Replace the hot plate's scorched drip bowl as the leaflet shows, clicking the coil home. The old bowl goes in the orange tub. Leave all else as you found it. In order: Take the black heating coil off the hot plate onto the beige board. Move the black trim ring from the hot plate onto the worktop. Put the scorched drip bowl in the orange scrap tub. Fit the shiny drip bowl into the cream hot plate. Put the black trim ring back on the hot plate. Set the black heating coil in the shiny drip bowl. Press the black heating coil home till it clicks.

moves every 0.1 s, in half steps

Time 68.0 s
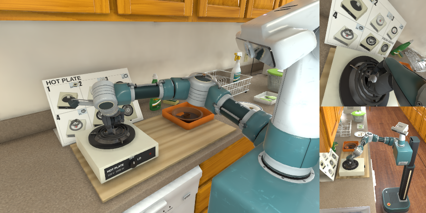C523 R450600414502600503489497599007t515532624i516563625m507545562r490543556l478541551e533553408

R502492498
Re500490498
hold
hold
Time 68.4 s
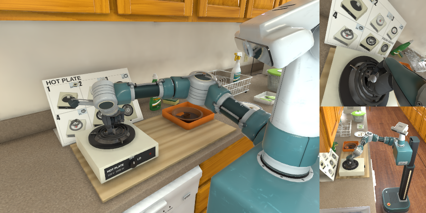C523 R450599414502600503489497599007t516532624i516563625m507545562r490543556l478541551e533551408

hold
R502496498t502520493i503481493
Rt500501500i500499500
Rt500499500i500501500
Rt499499500i499501500
R500498496t500499499i500501499
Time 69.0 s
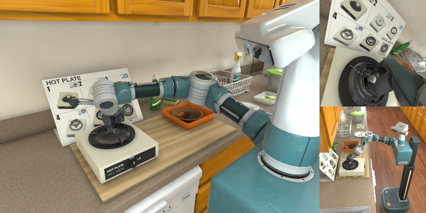C523 R450599414502600503489497599011t516529624i516565625m507545562r490543556l478541551e533551408

R500496496t500498500i500502500
R500482496t500498500i500503500
R502466496t500498500
R508444494t500497500m500499505r500499502l501498502
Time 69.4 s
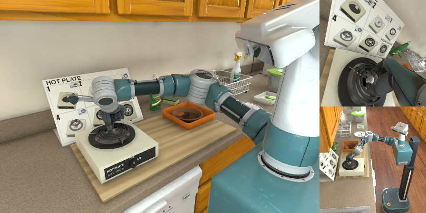C523 R450595414502600503489497599014t516527624i516568625m507545562r490543556l478541551e533550408

R515426487t499498500i499500500m500499506r500498506l500498505
R533420477m499500506r500499505e524444493
R551426468m499500506r500499503e542422490
R561438463m500500502r500498503l500501503e550424490
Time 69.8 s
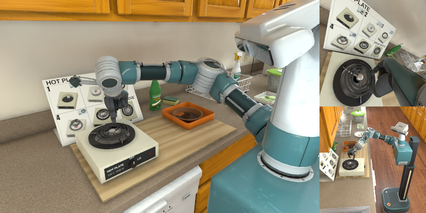C523 R457579410501600503489497599016t515525624i515568625m506544570r490541561l478539555e539538406

R559450464m500500502r500498503e548438490
R547466470m500500502r500499503l501500502e536452490
R531480479m500499503l501500501e524470493
R516492489m500500502r500501502l501500501
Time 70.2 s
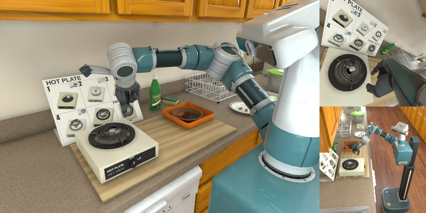C523 R467571404501600503489497599016t515525624i515568625m506543572r490539564l478540558e548527405

R504498494500500498500m500500502l500500501
hold
Rl500499501
hold
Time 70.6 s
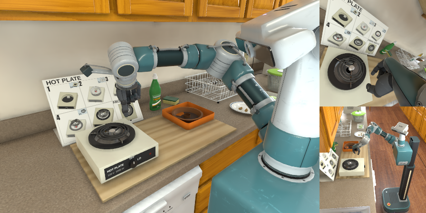C523 R468571404502600503489497599016t515525624i515568625m506543574r490540566l478540559e548527405

hold
hold
hold
hold
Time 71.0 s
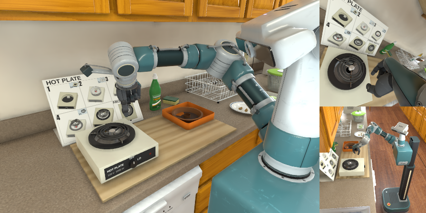C523 R468571404502600503489497599016t515525624i515568625m506543574r490540566l478539560e548527405

hold
hold
hold
hold
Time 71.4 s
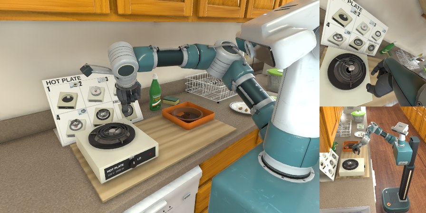C523 R468571404502600503489497599016t515525624i515568625m506543574r490540566l478539560e548527405

done
